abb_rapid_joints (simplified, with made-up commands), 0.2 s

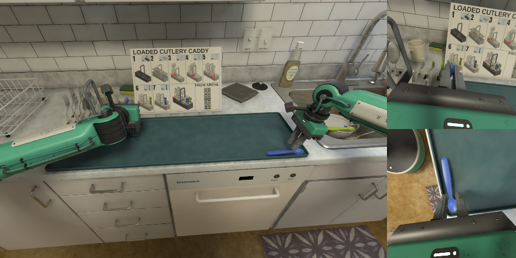R joints 84 66 -87 98 -85 83 -60, 577 -399 968, 0 16 -99, 100 2 0, 18. L joints 72 47 -81 113 3 -68 -100, 723 205 1073, 97 2 -24, 1 -100 -6, 7. Torso joints 646. Base. Head -3 41. Camera 139 -6 1445, 75 -4 -66, -6 -100 0
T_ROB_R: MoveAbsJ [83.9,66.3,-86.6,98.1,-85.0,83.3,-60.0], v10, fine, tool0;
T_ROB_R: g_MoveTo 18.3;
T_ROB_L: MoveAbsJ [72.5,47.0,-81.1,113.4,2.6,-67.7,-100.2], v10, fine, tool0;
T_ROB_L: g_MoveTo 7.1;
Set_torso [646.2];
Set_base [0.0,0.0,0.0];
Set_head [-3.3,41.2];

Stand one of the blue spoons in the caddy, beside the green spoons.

T_ROB_R: MoveAbsJ [81.0,67.4,-85.6,96.0,-80.3,79.5,-64.1], v80, fine, tool0;
T_ROB_L: MoveAbsJ [70.5,46.6,-81.9,112.7,-0.7,-67.2,-98.9], v100, fine, tool0;
T_ROB_L: g_MoveTo 0.0;
Set_base [0.1,0.0,0.0];
